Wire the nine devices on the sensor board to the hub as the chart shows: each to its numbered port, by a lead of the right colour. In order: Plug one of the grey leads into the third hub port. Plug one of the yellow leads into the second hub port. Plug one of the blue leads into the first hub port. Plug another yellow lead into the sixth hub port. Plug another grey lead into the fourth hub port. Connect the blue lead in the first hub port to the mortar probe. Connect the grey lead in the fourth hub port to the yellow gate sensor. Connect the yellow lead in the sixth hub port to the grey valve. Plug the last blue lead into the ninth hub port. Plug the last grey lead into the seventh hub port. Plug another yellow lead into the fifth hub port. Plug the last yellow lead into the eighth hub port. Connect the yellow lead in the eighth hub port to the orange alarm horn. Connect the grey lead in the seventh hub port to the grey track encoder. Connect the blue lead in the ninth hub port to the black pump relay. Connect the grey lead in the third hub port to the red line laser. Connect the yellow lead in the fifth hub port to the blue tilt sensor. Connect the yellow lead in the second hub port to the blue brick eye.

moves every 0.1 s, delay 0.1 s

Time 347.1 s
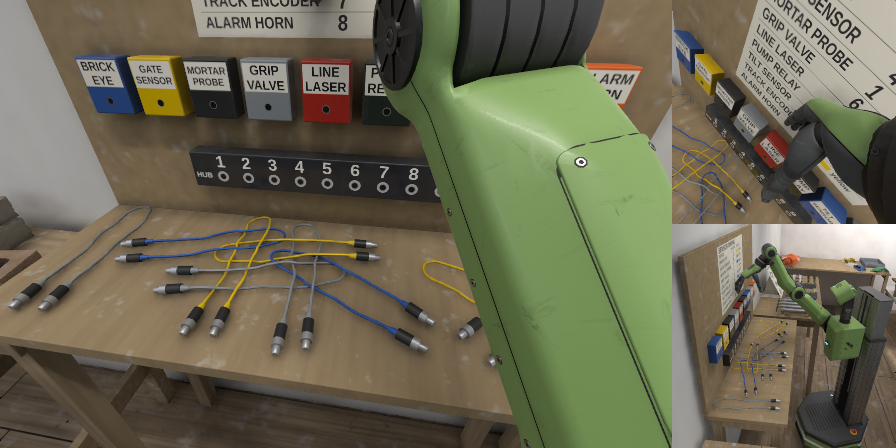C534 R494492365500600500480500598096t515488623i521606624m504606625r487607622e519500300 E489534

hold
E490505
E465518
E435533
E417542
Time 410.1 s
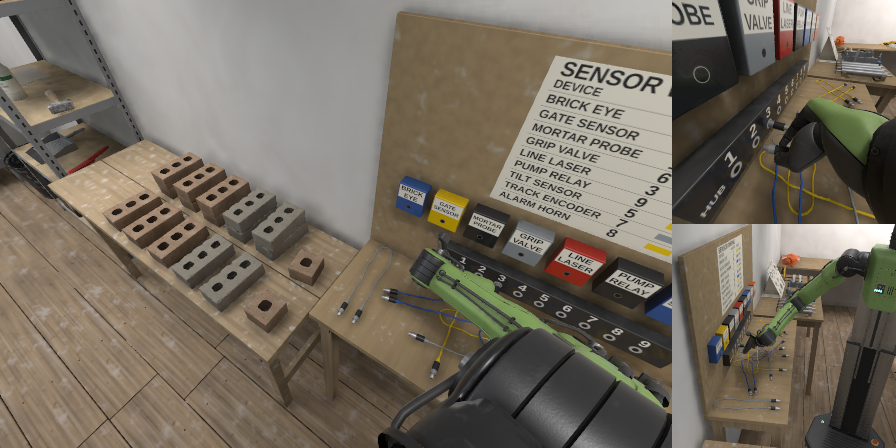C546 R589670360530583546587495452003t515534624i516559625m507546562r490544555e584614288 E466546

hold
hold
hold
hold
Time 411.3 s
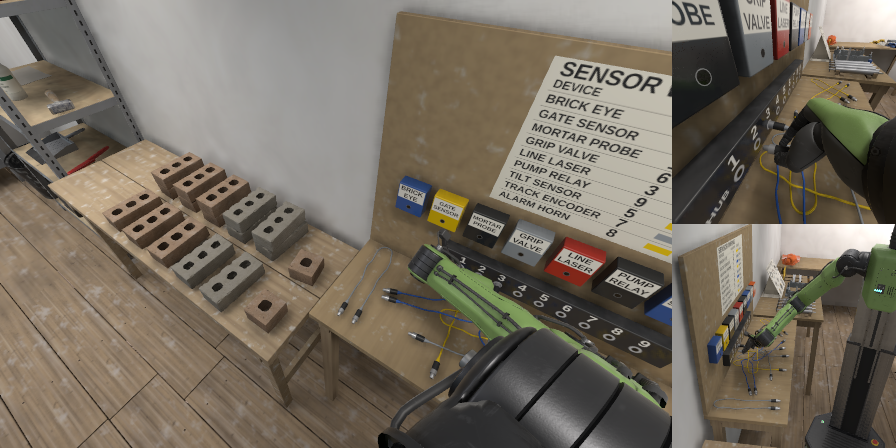C546 R589670361533583545583496445003t515534624i516559625m507546562r490544555e582614290 E466546

R501500503501505500500
R502499502
hold
hold
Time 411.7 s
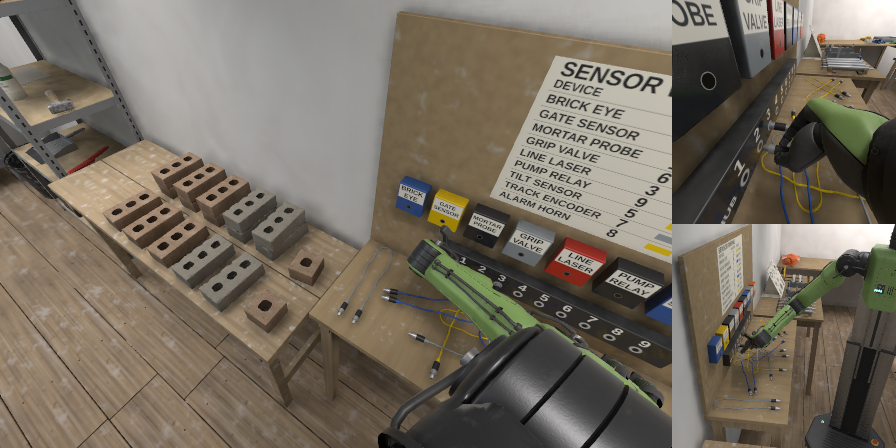C546 R590670363536582543580497440003t515534624i516559625m507546562r490544555e579615292 E466546

R500500500
hold
hold
hold
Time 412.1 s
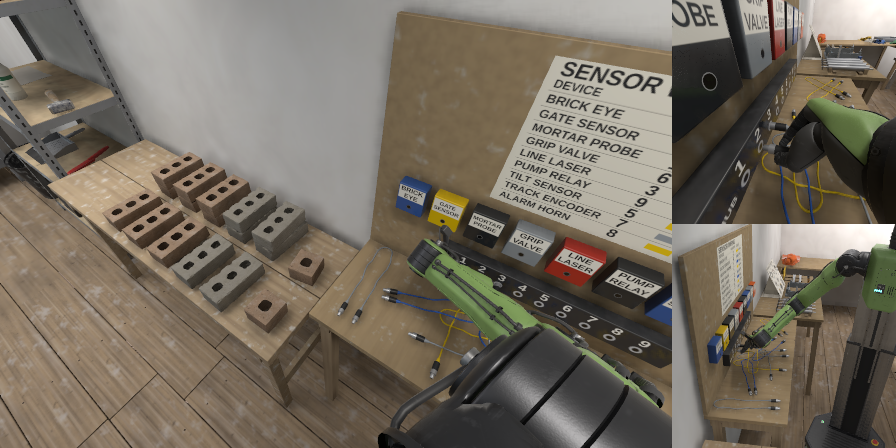C546 R590670363536582543580497440003t515534624i516559625m507546562r490544555e579615292 E466546

hold
hold
hold
hold
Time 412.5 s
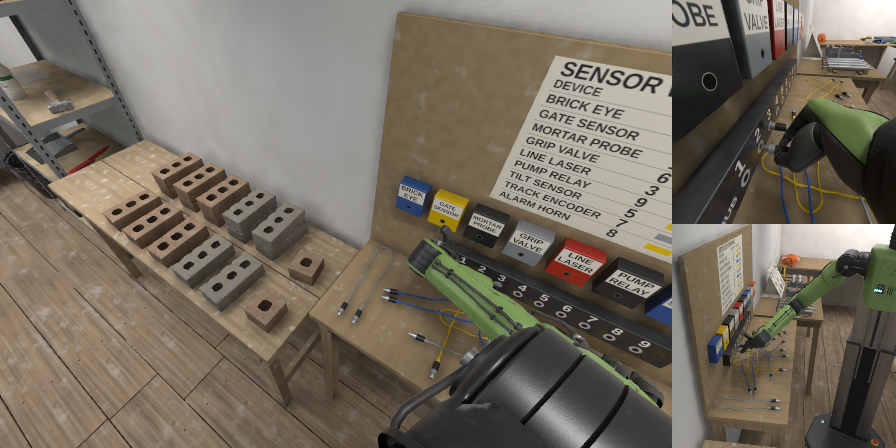C546 R590670363536582544580497440003t515534624i516559625m507546562r490544555e579615292 E466546

hold
hold
hold
hold
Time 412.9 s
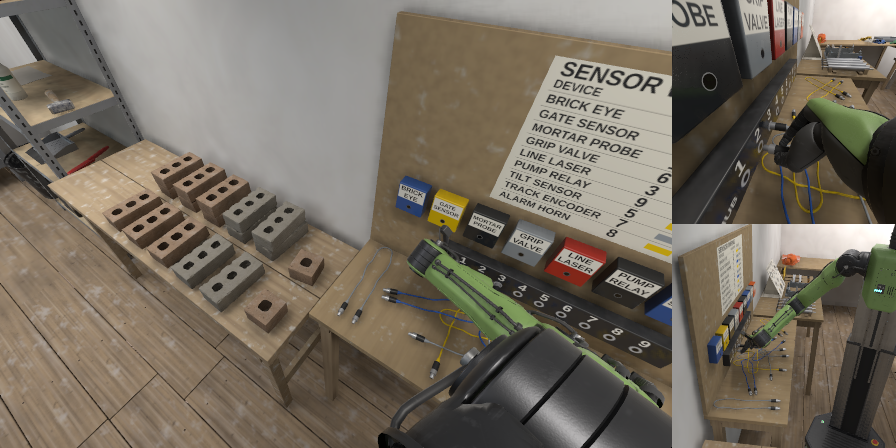C546 R590670363536582544580497440003t515534624i516559625m507546562r490544555e579615292 E466546

hold
hold
hold
R501500501501500500500
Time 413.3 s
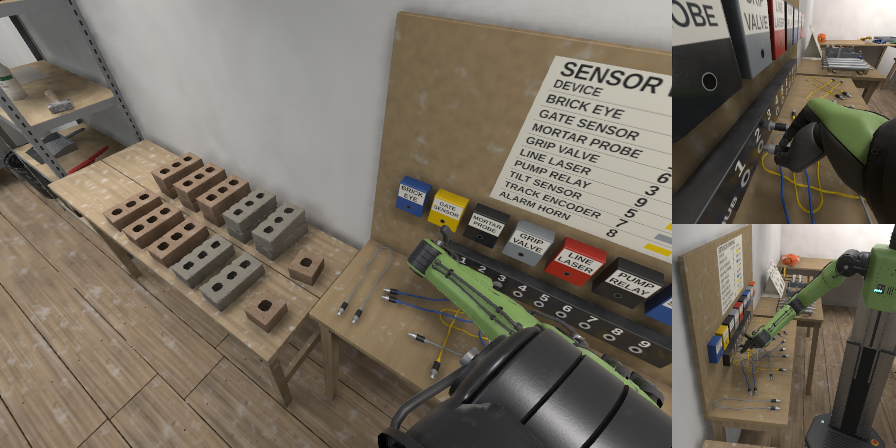C546 R590670363536582543580497440003t515534624i516559625m507546562r490544555e580615292 E466546

R502500502
R502500502
R502499504
R503499505
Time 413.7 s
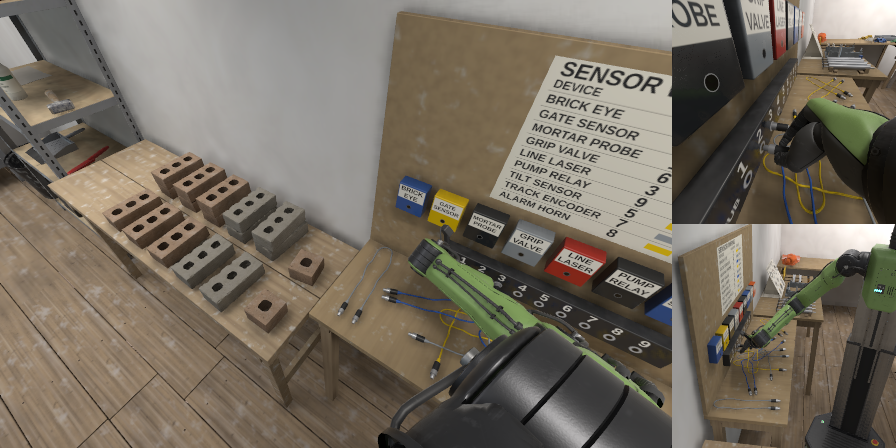C546 R591670364536582544580497440003t515534624i516559625m507546562r490544555e579615293 E466546

R502500505
R501500504t502517494i503482493
Rt503521492i504479491
R501500502501500500500t504524490i505476489
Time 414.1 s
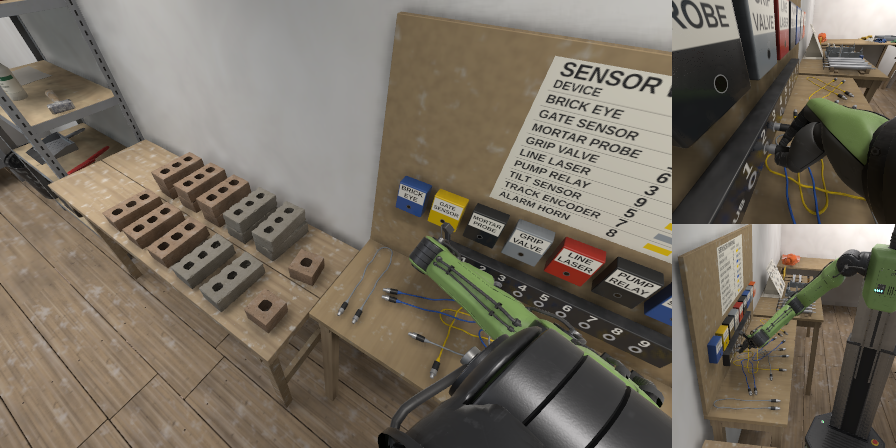C545 R592670365536582544580497440003t514534624i516559625m507546562r490544555e579615294 E466546

Rt504527488i505473487
Rt505530487i506470485
Rt505533484i507467482
hold
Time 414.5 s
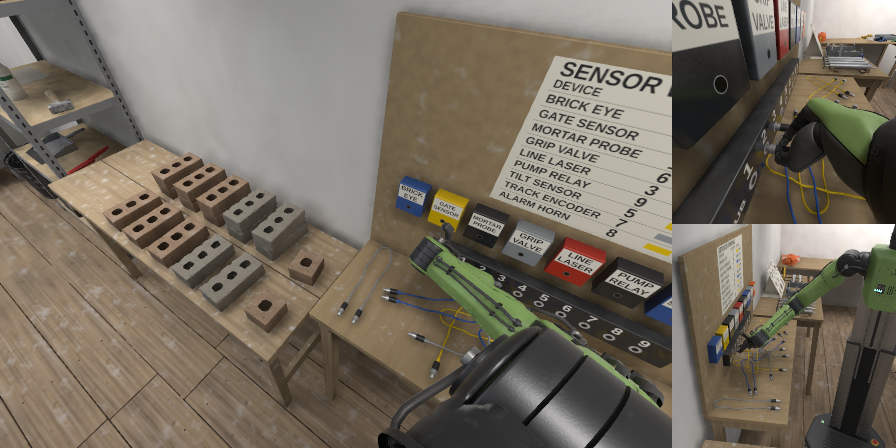C546 R592670365536582544580497440002t514535624i516559625m507546562r490544555e579614294 E466546

R500500502
hold
hold
hold
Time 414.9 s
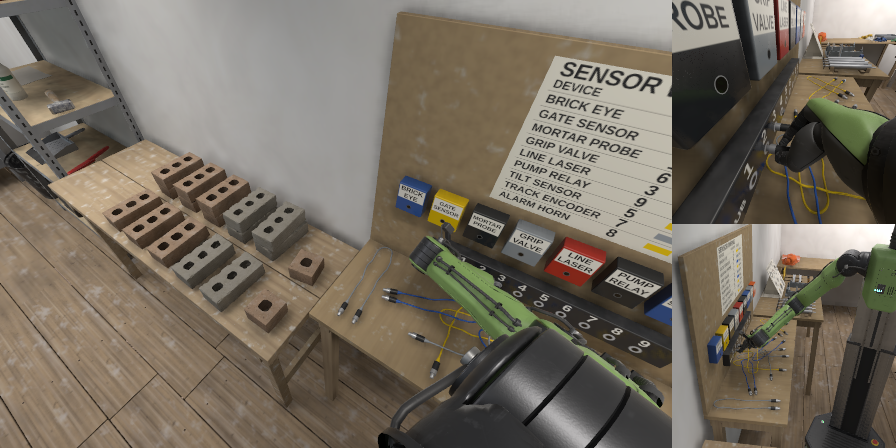C546 R592670365536582544580497440002t514536623i516559625m507546562r490544555e579614294 E466546

hold
hold
hold
hold
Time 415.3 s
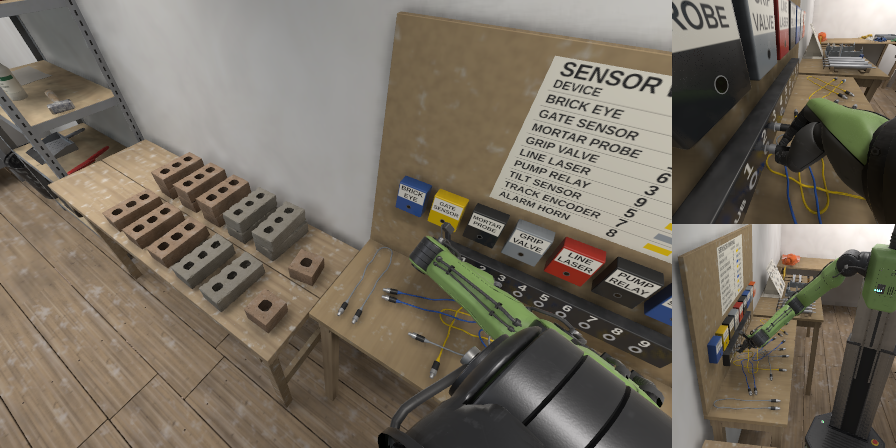C546 R592670365536582544580497440002t514536623i516559625m507546562r490544555e579614294 E466546

hold
hold
hold
R502501504
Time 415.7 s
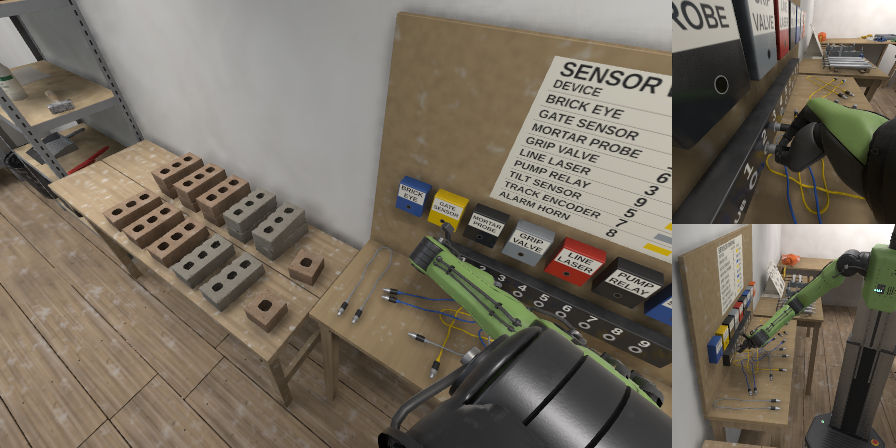C546 R592670365536582544580497440002t514536623i516559625m507546562r490544555e579614294 E466546

R504501507t506533484i507466481
R504501509
R504501511501500501500
R505501512
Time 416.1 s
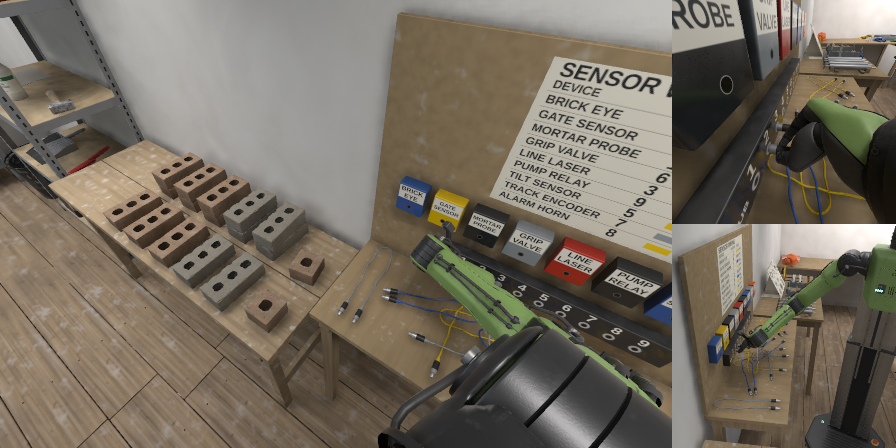C545 R593670368536582544579498439001t513536623i516559625m507546562r490544555e579614296 E466546

R506501512
hold
R504502508
R502502505t508532484
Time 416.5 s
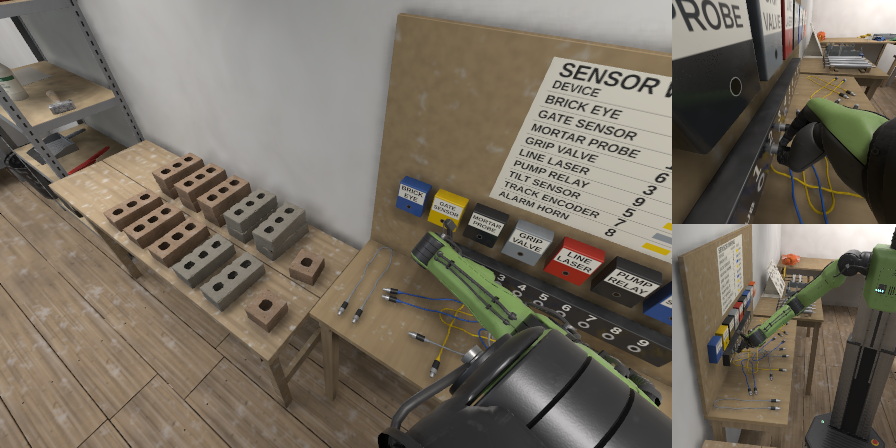C545 R594670369536582544579498439001t511537623i516560625m507546562r490544555e578614298 E466546

R501501501500499500500
R500501499
R499500498500499500500
hold
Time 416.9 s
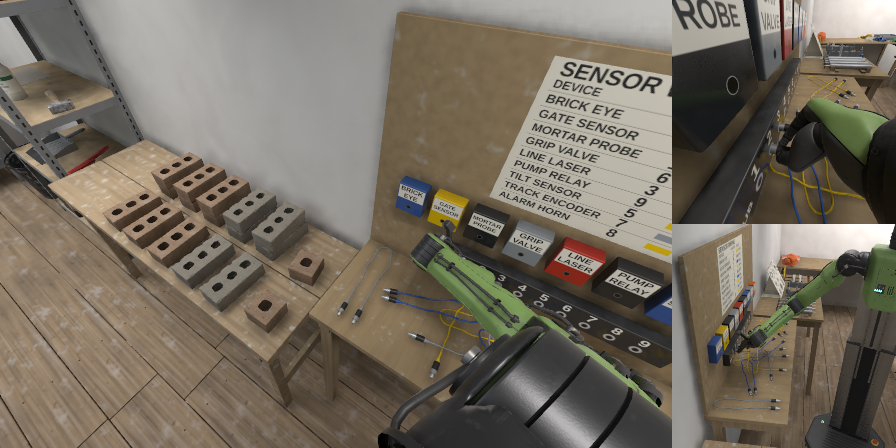C546 R593670367536582544580497440001t513536623i516559625m507546562r490544555e578614295 E466546

R499500499
hold
hold
hold
